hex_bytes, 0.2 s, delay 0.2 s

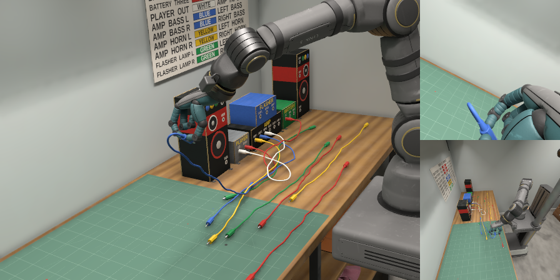R -74 345 913, -23 96 -18, -70 -4 71, 2, tips 14 28 90, 17 47 92, 6 37 53. Base. Camera 664, -3 35 93, 100 7 0

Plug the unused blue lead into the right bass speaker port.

9D178A72D7EB8B97F8FFF800800800800800800800800800800800800
